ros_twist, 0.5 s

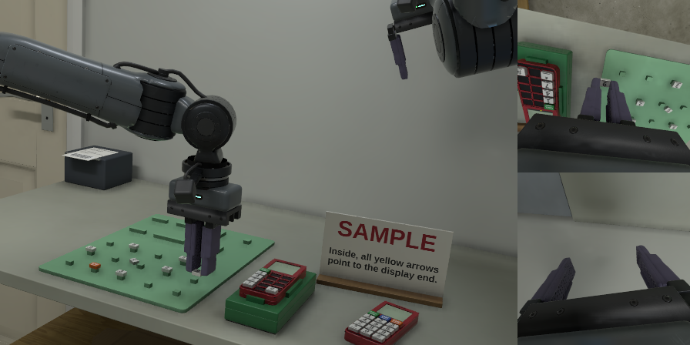R 595 -187 364, 30 -30 -91, -11 93 -34, 94. L 230 50 60, 0 0 -100, 0 100 0, 14. Base. Camera -502 -337 406, 90 38 -24, 40 -91 8

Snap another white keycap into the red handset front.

right_twist: {linear: {x: 0.000, y: 0.000, z: 0.000}, angular: {x: 0.00, y: 0.00, z: 0.00}}
right_gripper: {position: 0.094}
left_twist: {linear: {x: 0.026, y: -0.178, z: 0.041}, angular: {x: 0.00, y: 0.00, z: -0.02}}
left_gripper: {position: 0.008}
cmd_vel: {linear: {x: 0.000, y: 0.000}, angular: {z: 0.000}}
